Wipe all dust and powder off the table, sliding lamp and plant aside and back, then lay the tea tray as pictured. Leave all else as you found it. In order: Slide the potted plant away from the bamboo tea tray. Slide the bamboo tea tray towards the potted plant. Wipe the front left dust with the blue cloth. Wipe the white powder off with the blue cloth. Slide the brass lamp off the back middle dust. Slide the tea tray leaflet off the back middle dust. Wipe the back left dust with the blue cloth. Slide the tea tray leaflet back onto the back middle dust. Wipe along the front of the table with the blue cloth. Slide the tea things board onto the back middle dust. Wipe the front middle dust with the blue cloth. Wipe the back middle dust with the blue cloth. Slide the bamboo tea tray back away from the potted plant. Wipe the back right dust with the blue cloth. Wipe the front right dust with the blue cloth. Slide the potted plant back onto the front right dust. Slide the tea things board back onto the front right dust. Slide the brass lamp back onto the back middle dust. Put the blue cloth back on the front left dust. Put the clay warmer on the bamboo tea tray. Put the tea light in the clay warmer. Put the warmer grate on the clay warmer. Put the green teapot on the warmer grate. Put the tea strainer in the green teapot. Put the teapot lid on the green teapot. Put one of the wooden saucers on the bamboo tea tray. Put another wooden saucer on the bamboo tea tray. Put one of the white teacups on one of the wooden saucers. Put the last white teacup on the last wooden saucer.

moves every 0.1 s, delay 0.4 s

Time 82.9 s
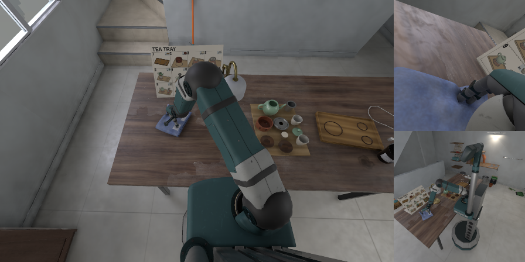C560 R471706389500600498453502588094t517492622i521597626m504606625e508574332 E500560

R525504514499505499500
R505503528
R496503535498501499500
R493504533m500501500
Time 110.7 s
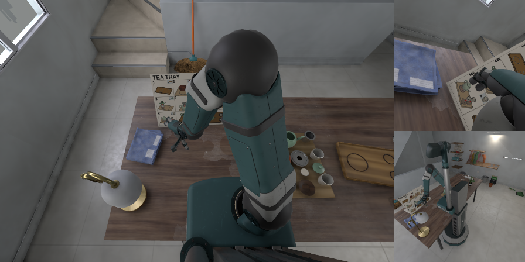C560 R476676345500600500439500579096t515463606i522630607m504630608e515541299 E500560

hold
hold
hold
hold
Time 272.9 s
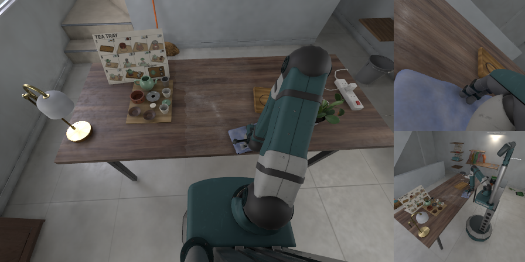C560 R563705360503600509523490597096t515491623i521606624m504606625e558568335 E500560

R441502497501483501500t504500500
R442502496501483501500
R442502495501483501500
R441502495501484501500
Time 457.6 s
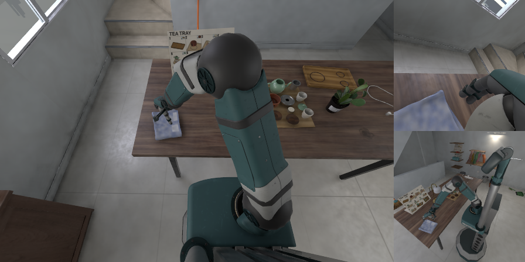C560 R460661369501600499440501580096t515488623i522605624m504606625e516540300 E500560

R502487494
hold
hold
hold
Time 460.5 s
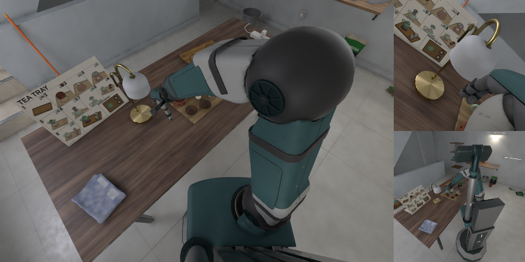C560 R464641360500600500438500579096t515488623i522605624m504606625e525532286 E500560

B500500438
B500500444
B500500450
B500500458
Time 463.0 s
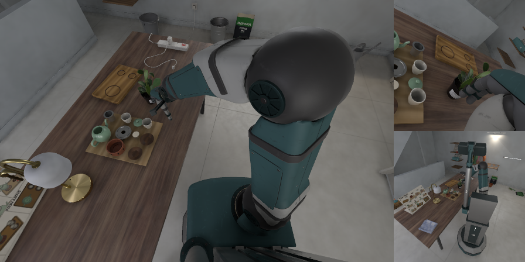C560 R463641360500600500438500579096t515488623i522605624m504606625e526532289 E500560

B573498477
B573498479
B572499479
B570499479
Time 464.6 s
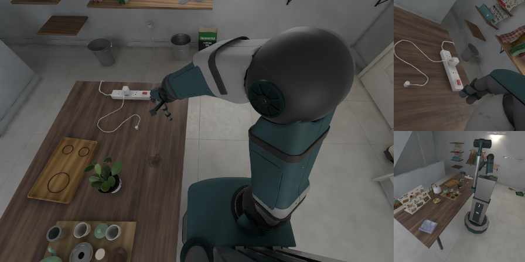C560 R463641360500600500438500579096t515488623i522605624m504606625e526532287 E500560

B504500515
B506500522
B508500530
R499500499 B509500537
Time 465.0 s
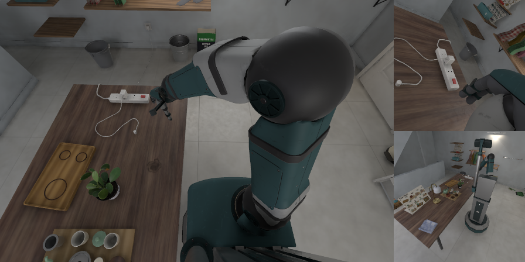C560 R463641360500600500438500579096t515488623i522605624m504606625e526532286 E500560

R499500499 B511500544
B512500550
B514500555
B516501561
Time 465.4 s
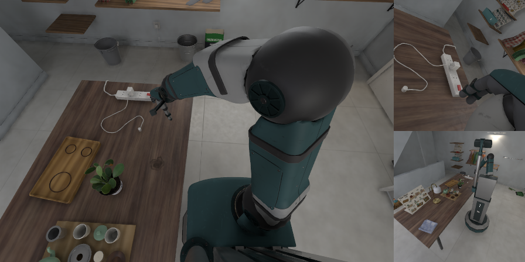C560 R463641360500600500438500579096t515488623i522605624m504606625e525532286 E500560

B517501567
R499500500 B518501571
B519501574
B520501579
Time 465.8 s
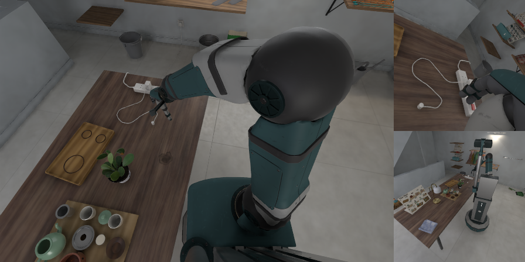C560 R463641360500600500438500579096t515488623i522605624m504606625e526532286 E500560

R500500500 B521501582
B522502586
B522502588
B522502588
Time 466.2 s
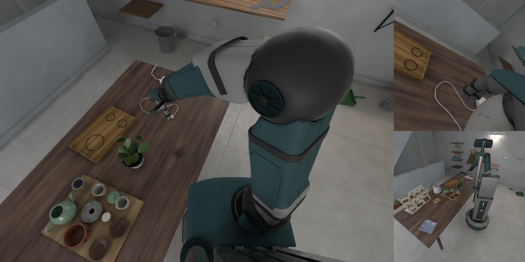C560 R463641360500600500438500579096t515488623i522605624m504606625e525532287 E500560

B522502587
B522502587
B522502587
B522502585
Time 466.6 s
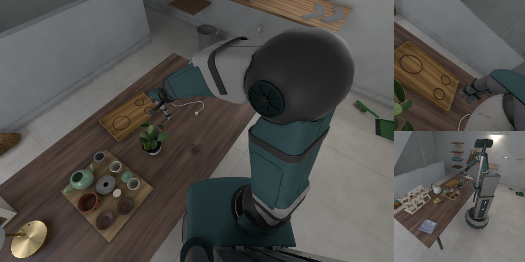C560 R463641360500600500438500579096t515488623i522605624m504606625e525532286 E500560

B521502583
B521502580
B520502576
B519502572
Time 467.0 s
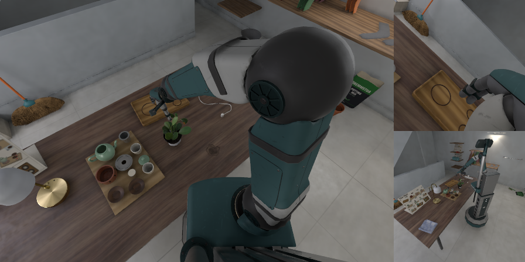C560 R463641360500600500438500579096t515488623i522605624m504606625e525532287 E500560

B517502568
B516501563
B515501558
B514501553
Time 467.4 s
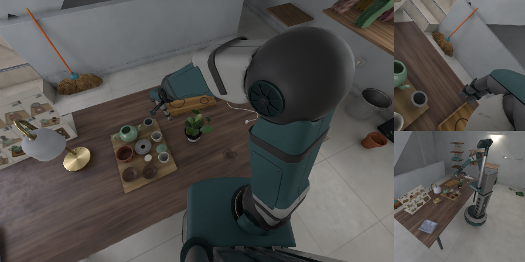C560 R463641360500600500438500579096t515488623i522605624m504606625e526532286 E500560

R500500500 B512501547
B510501541
R501500500 B509501534
B507501527
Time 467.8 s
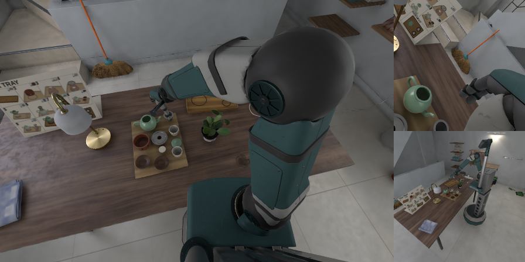C560 R463641360500600500438500579096t515488623i522605624m504606625e525532286 E500560

B505501520
B503501513
R501499500
hold
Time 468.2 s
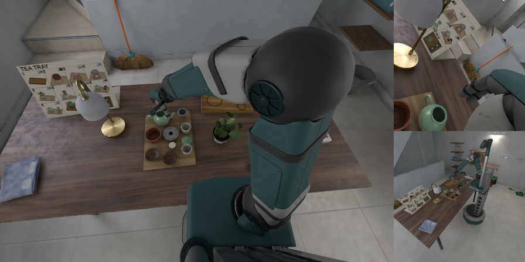C560 R463641360500600500438500579096t515488623i522605624m504606625e525532286 E500560

hold
hold
R496511501 B500500500
R492523503500499500500
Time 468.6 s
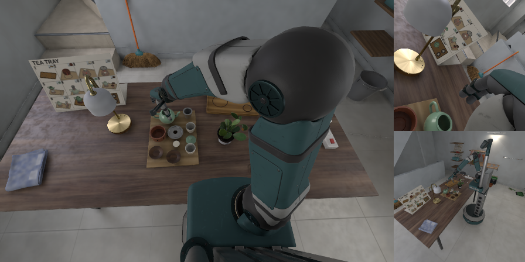C560 R463641360500600500438500579096t515488623i522605624m504606625e526532286 E500560

R487536505500498500500
R484544505500498500500
R483548505500498500500
R482548506500498500500
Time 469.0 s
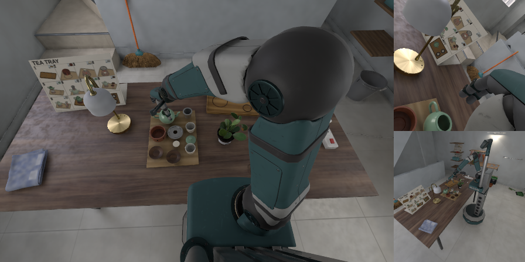C560 R463642360500600500438500579096t515488623i522605624m504606625e525533287 E500560

R482548505501498501500
R482548505501498501500
R483547505
R484544505500498500500
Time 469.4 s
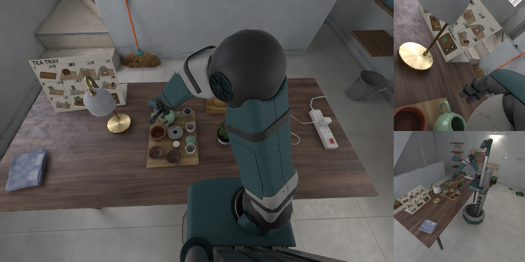C560 R456662363501600499436501577096t515488623i522605624m504606625e511543302 E500560

R488534504
R492522502501499501500
R496511501
hold
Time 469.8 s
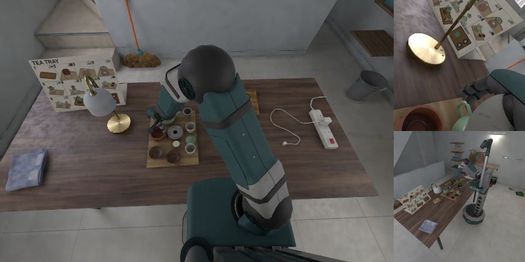C560 R448682365500600499434501575096t515488623i522605624m504606625e500557312 E500560

hold
hold
hold
hold
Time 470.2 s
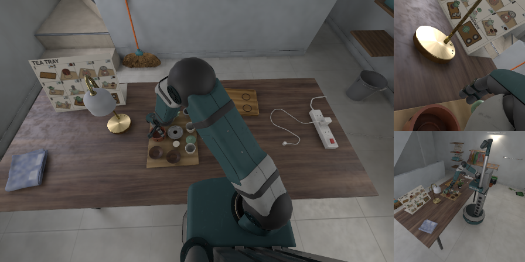C560 R445691366500600500433500574096t515488623i522605624m504606625e497562315 E500560

R499499500
hold
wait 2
Ri499500500m500499500
Ri498500500m500485500
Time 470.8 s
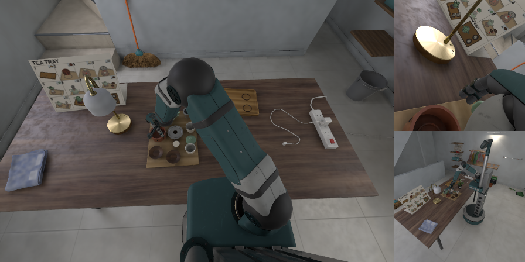C560 R445691366500600500433500574096t515488623i522605624m504606625e497562315 E500560

Ri496500500m501453485
Ri495500500m502445465
Rm502459454
Rm502483465
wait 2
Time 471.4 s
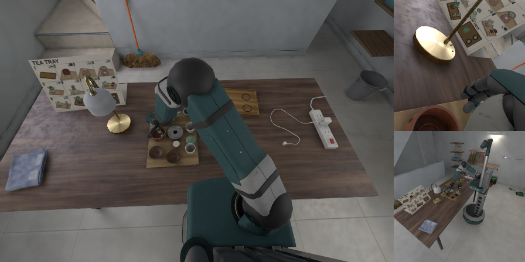C560 R445691366500600500433500574086t515488623i518606624m504572618e497562315 E500560

hold
R501508499
R501516499
R500519500
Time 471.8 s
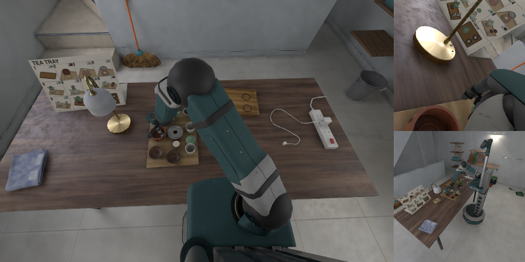C560 R445691366500600500433500574071t515488623i516606624m506544575e497562315 E500560

R500518500
R501515499
R501512500
R501507500
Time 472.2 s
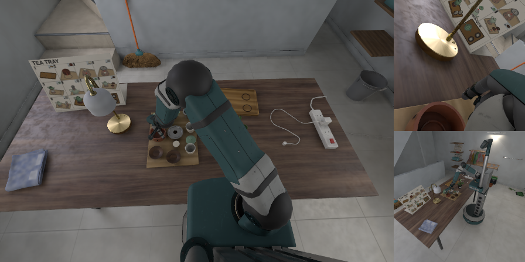C560 R445695366500600500433500574071t515488623i516606624m506544575e496564316 E500560

hold
R500500500
Rt500505501i499495501
Rt500511501i499489501
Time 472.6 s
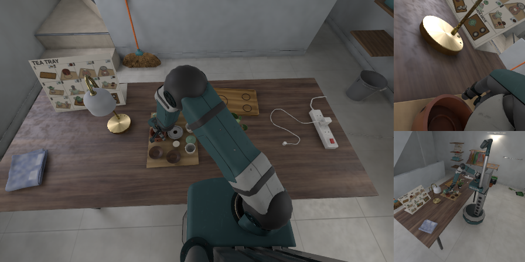C560 R445701366500600500433500574071t515488623i516606624m506544575e494569318 E500560

Rt500508501i500492501
Rt500502500i500494500
Rt500503501i500496501m500500499
Rt500510502i500490502m500500497
Rt500518502i500485502
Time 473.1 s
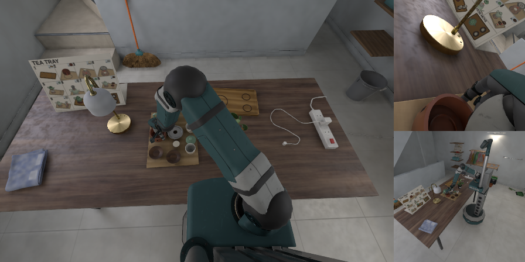C560 R445701366500600500433500574059t515496624i515597625m506544575e494569318 E500560

Ri501484501m500500497
Rm500500497
Rm500500497
Rm500500497
Rm500500497
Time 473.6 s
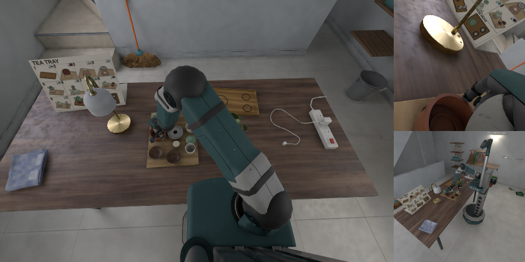C560 R445701366500600500433500574056t515497625i515594626m506544571e494569318 E500560

hold
Rm500500497
hold
R500498500m500500497
R500487500
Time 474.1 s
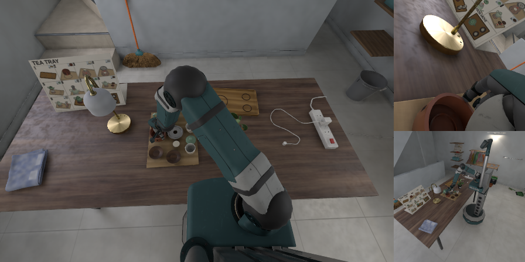C560 R445701366500600500433500574056t515497625i515594626m506544567e494569318 E500560

R500474500
R501459500t501516501m500501499
R504452502500501500500
R514457510499504500500
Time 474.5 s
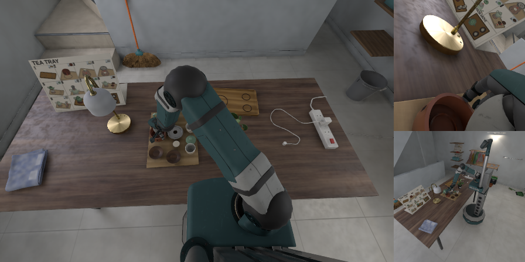C560 R446699366500600500433500574056t515497625i515594626m506544564e494568318 E500560

R526469518499506500500
R536484525500508500500
R542495529500510500500
R545501531500511500500
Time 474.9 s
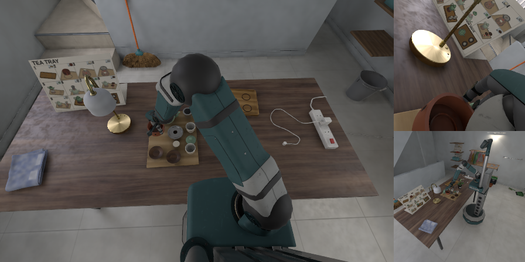C560 R448682368500600500435500576056t515498625i515594626m506545563e502556312 E500560

R546502532500511499500
R547502532500511499500
R547502532500511500500
R547502532500511500500
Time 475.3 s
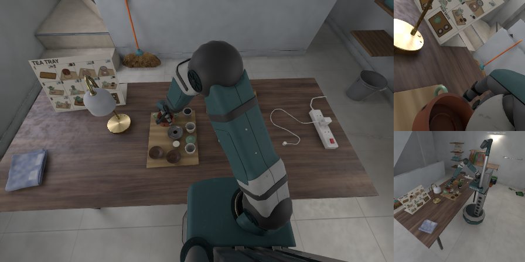C560 R464678379499600500446499584056t515498625i515594626m506545563e510553315 E500560

R547502532500511500500
R547502532500511500500
R548502532500510500500
R547501531501510500500
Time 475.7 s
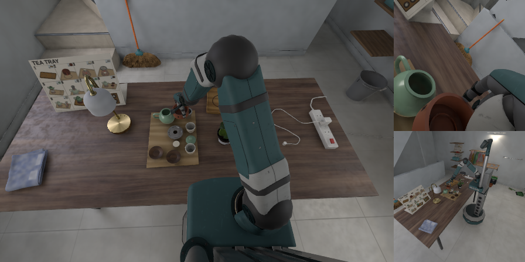C560 R483679392500600500460500592056t515498625i515594626m506545563e518554321 E500560

R547501531501510500500
R547502531500509500500
R547502531500509499500
R547502531500509500500
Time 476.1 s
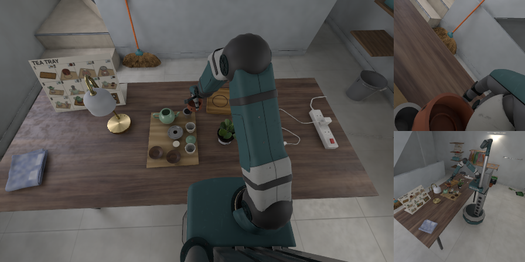C560 R502680405500600500475500597056t515498625i515594626m506545563e526557326 E500560

R547502531501509500500
R544503529501508500500
R539505525500507500500
R527511517
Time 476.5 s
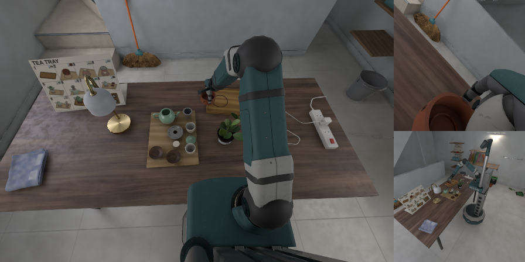C560 R521681418500600499489501599056t515498625i515594626m506545563e535562332 E500560

R515515509501502499500
R506511503
hold
hold
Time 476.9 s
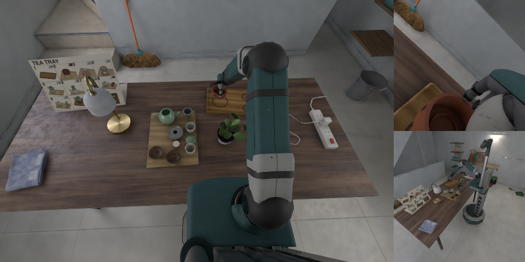C560 R536684428500600499499501600056t515498625i515594626m506545563e541569337 E500560

hold
R500508500
R500517499
R500523499
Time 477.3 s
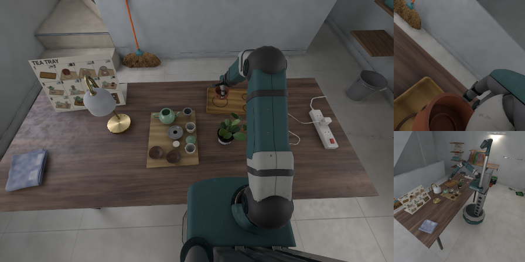C560 R537687429500600500499500600056t515498625i515594626m506545563e542571339 E500560

R500522499
R501520499
R501516500
R500512500
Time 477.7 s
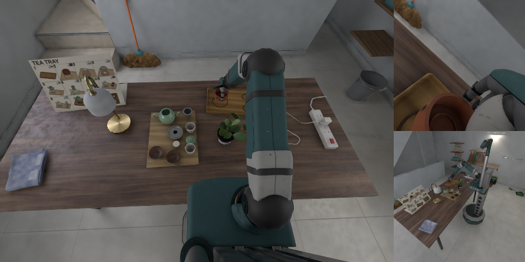C560 R537693429500600500499500600056t515498625i515594626m506545563e542575341 E500560

R500509499t501512501i500489501
R500504500t501504501i500496501
R500501500t500499500i500501500
Rt499497500i500503500
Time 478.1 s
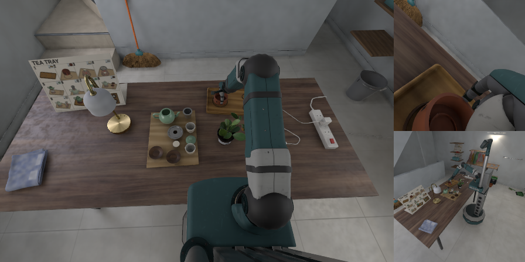C560 R538700429500600500499500600056t515498625i515594626m506545563e542580343 E500560

Rt499496500i500505500
Rt499493499i500508499m500499505
Rt500496499m500499506
Rm500500506
Rm500500506
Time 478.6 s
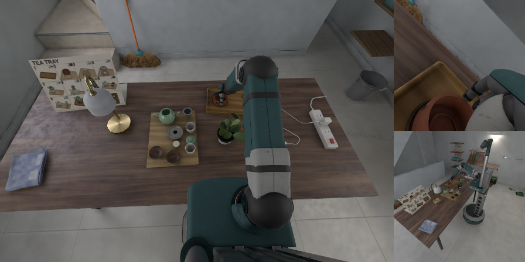C560 R538701429500600500499500600060t516495624i515596626m506545563e542581343 E500560

Rm500500505
Rm500500504
Rm500500502
hold
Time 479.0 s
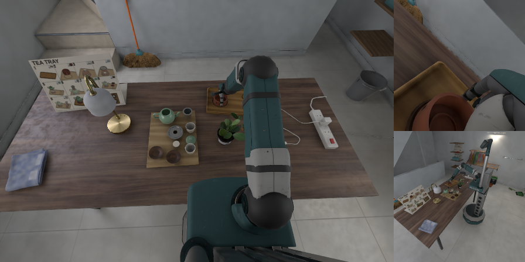C560 R538702429500600500499500600068t515490624i515603625m506544569e542581343 E500560

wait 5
R499490499t500514501i500488501
R496481497500499500500
R487481490500497499500t500512500i500489500
R476488482500494498500t500499500i500501500
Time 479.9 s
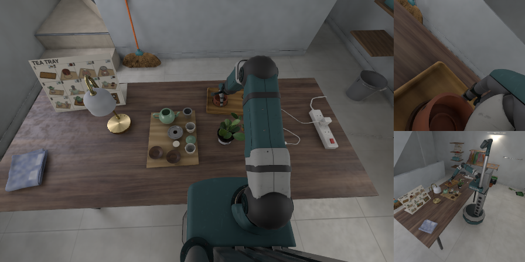C560 R538702429500600500499500600068t515490624i515603625m506544574e542581343 E500560

R465492475500491498500t500509500i500491500m500500498
R459493471500489497500t501516500i501484500m500500497
R456493468500487497500t500509499i500492499m500500501
R457493467501487497500m500500502
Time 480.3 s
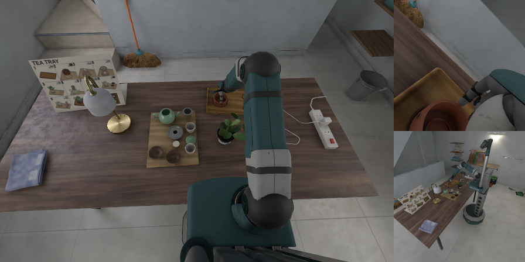C560 R534695426501600500496500600048t515504625i515590626m506544574e539574340 E500560

R458493465501487498500t499499500i499501500
R459493463500487498500
R460493461500487498500
R462493460500487498500
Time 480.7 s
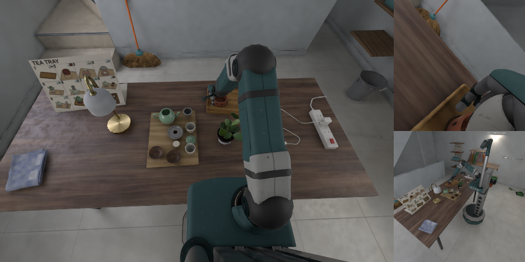C560 R520693415504600501481499598032t516514625i516579626m506544572e533568336 E500560

R465494458501487498500
R467494456501487498500
R469494454501487498500
R470495454501486498500
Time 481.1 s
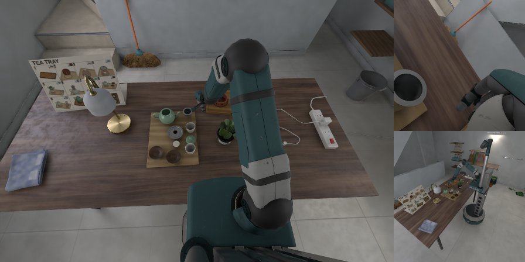C560 R501689398508600505461499592034t515513625i515580626m506544574e523559328 E500560

R471495453501486497500
R471495453501486498500
R471495452501485498500
R472498454501485498500
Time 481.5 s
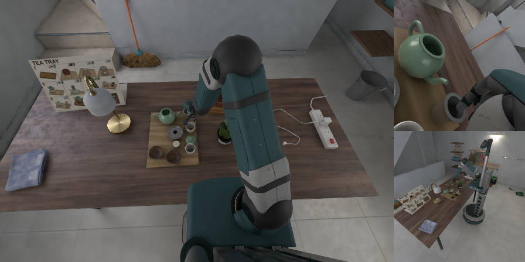C560 R488687380510599509444499583033t515513625i515580626m506544574e517553319 E500560

R476509461501487498500
R482521471500490499500
R489525483
R494521493500498500500
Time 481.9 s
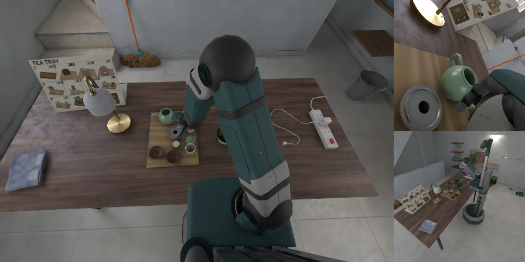C560 R477685361512598513427499569033t515513625i515580626m506544574e511549311 E500560

R498512497
hold
hold
hold
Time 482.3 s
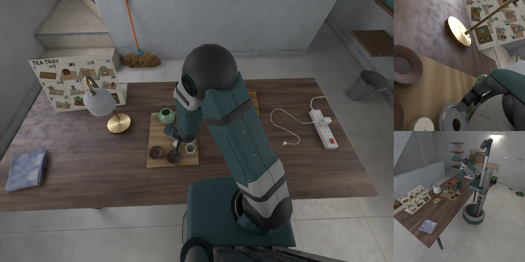C560 R472692350512598515420500560033t515513625i515580626m506544574e503555313 E500560

R499508500
R499516500
R499519500
R500517500
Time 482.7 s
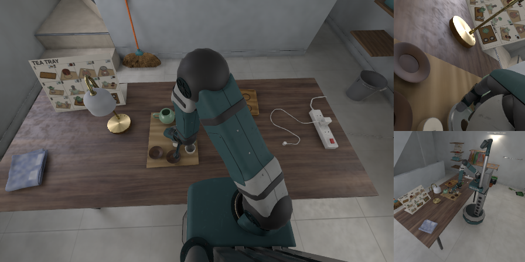C560 R471694350511598516419500559033t515513625i515580626m506544574e503556313 E500560

R500515500
R500512500
R500507500
hold
